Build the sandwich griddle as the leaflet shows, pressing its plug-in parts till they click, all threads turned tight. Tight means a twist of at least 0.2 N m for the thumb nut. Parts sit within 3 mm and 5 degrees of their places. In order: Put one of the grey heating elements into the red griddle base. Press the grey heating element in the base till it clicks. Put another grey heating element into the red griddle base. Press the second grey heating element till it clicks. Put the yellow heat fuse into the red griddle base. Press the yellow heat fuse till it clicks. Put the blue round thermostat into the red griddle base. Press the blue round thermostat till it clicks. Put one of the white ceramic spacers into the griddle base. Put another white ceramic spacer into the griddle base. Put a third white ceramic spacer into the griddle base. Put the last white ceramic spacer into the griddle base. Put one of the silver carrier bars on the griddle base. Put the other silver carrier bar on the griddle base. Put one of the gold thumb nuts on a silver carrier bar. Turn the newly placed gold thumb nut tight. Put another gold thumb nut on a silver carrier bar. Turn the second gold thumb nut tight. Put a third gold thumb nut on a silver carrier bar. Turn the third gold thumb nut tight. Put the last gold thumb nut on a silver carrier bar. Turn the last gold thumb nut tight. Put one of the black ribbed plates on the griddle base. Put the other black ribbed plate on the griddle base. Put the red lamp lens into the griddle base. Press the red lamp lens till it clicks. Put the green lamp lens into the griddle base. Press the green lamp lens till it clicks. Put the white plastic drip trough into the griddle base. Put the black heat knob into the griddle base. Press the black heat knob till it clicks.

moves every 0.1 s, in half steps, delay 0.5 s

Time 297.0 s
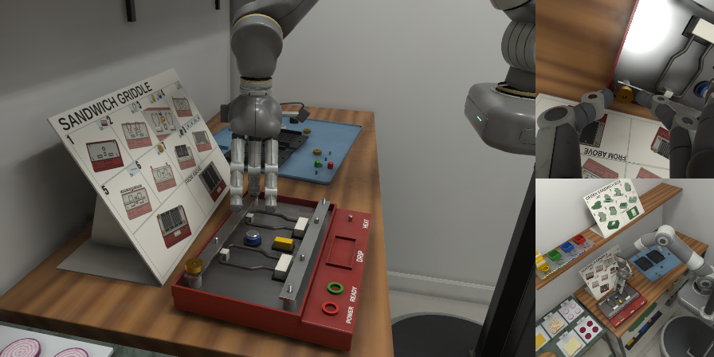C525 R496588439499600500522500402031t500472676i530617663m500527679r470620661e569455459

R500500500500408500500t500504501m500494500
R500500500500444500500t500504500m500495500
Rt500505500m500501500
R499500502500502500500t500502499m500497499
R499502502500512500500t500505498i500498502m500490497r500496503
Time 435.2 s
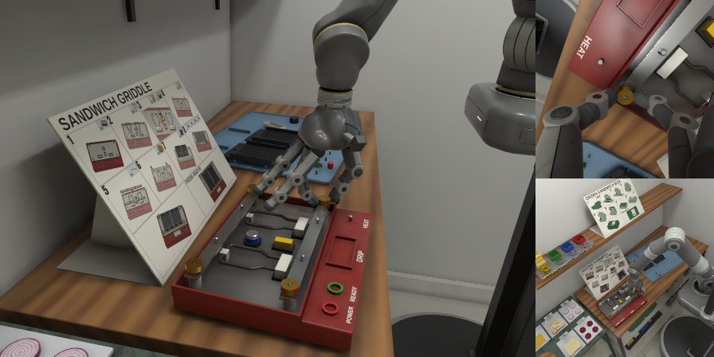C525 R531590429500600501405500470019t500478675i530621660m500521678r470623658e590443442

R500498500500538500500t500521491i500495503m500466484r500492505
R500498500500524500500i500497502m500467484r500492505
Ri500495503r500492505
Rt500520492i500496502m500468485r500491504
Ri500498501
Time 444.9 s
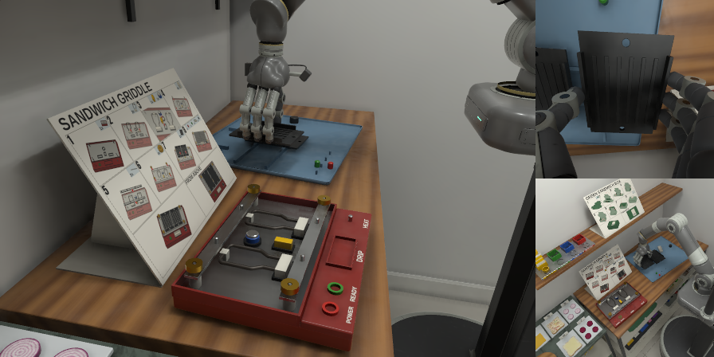C525 R505580504499600500464500407109t500431676i530564678m500564678r470564678e579446481

R494498405500498500500e499500456
R488498406498498499500e493506455
R485498407498498499500e492508461
R483498407500498500500
R483498407500498500500
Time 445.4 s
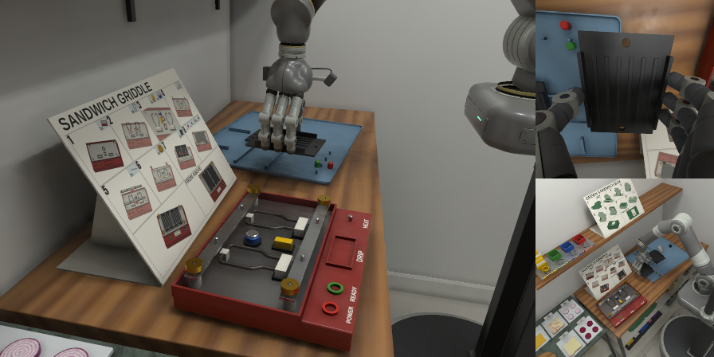C525 R515579480500600500466500406109t500431676i530564678m500564678r470564678e585441471

R483498407
R483498407498498501500
R486498405
R485498407500498500500
R483498407
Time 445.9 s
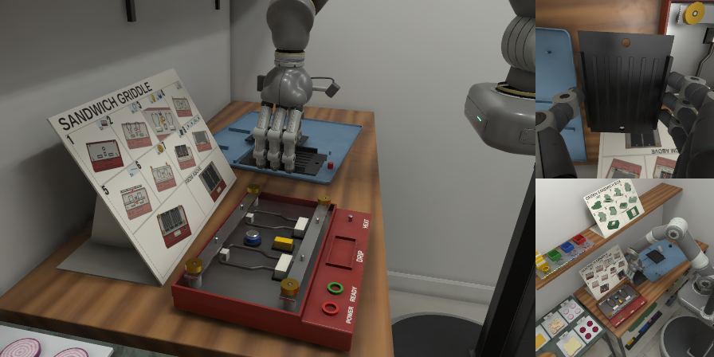C525 R511579454500600500467500406109t500431676i530564678m500564678r470564678e583443459

R483498407499498502500
R485498407
R485496407498498501500
R483498407498496499500
R483500409e489536449
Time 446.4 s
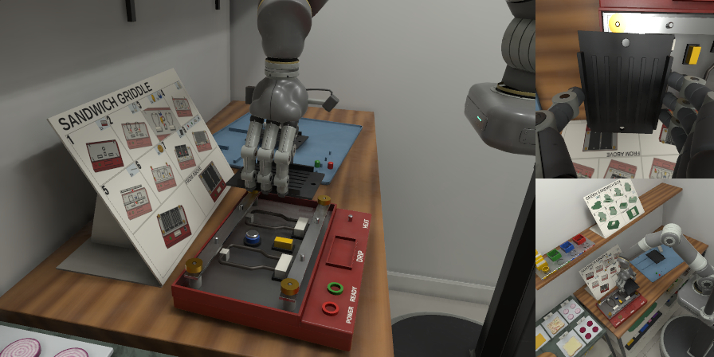C525 R506579425500600500469500405109t500431676i530564678m500564678r470564678e580448448

R485508415e489538447
R489514425e488536458
R492520452e488528474
R495520478499500502500e491518487
R500510494
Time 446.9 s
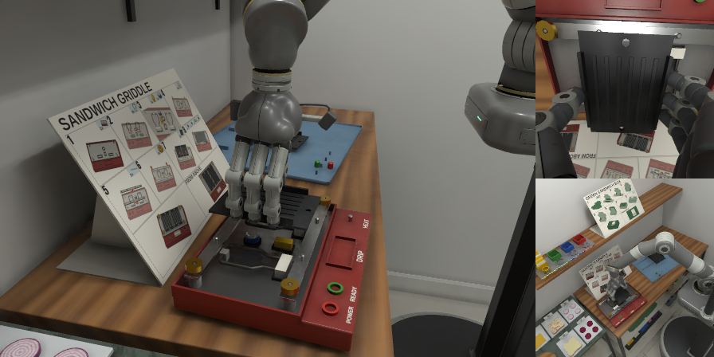C525 R502579402500600500471500404109t500431676i530564678m500564678r470564678e576457436

hold
hold
R499498502
hold
R500502500
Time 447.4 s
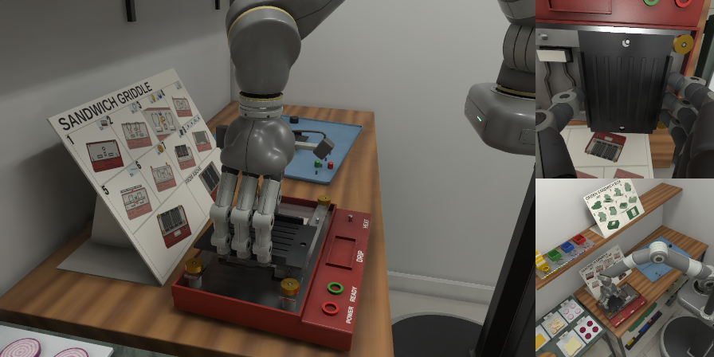C525 R500584387500600500471500404109t500431676i530564678m500564678r470564678e573464429

R500506500
R500512500
R500514500
R500512500
R500510500502498501500
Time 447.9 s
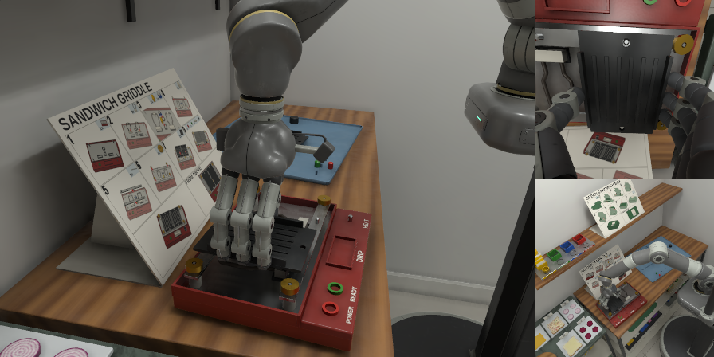C525 R500584387499600500471500404109t500431676i530564678m500564678r470564678e573464429

R499508502
R499506502500500500500
hold
hold
R500500500t500519501i500491501m500490501r500492501
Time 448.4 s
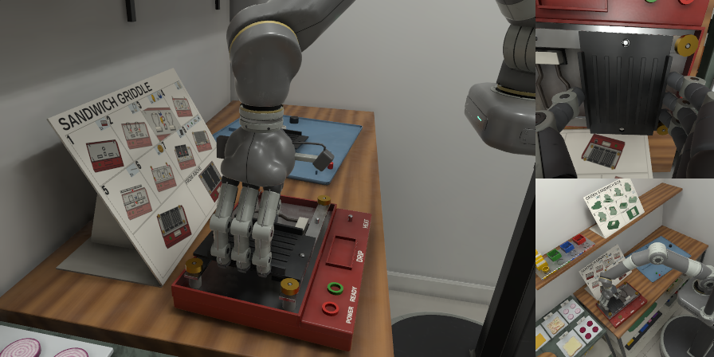C525 R500587387499600500471500404109t500431676i530564678m500564678r470564678e572465428

Rt500506500i500497500m500497500r500497500
Rt500499500i500501500m500501500r500501500
Rt500498500i500502500m500502500r500502500
Rt500497500i500503500m500503500r500503500
Rt500496500i500504500m500504500r500504500
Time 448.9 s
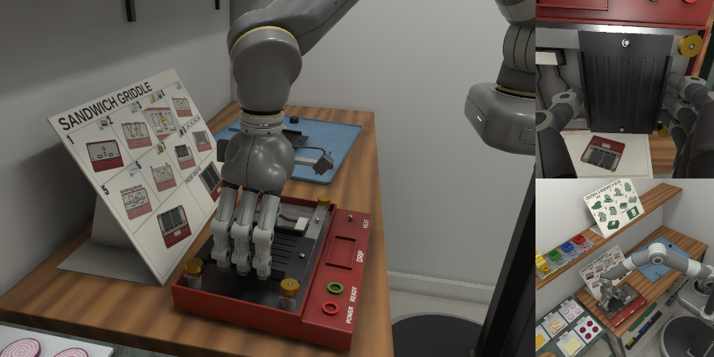C525 R499589387499600500471500404109t500431676i530564678m500564678r470564678e572466428

Ri500505500m500504500r500504500
Rt500499500i500503500
hold
Rt500501500
R500498500
R500488500
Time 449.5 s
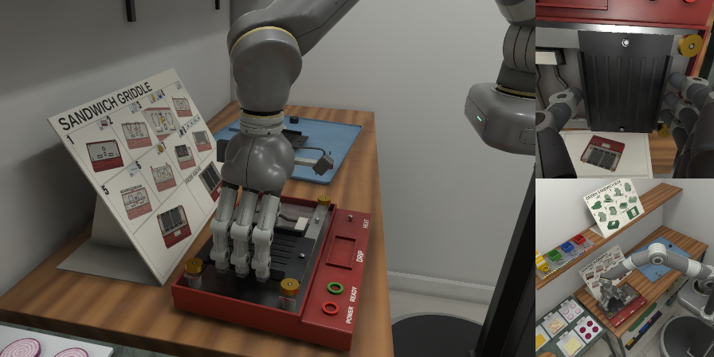C525 R499589387499600500471500404120t500426676i530570678m500570678r470570678e572466428

R500476500
R500458500
R500446500
R499452502
R499468502
R500486500
hold
